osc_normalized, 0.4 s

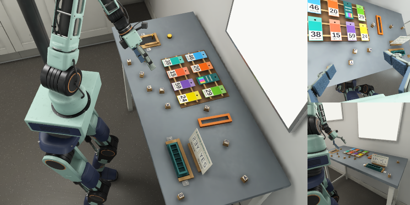R 282 308 157, 54 -25 -81, 44 -73 52, 138. Base. Camera 448 -629 1199, -9 57 -82, 99 14 0

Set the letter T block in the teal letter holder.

[-0.480, 0.556, -0.189, 0.584, 0.156, -0.133, -1.00, 0.000, 0.000, 0.000]
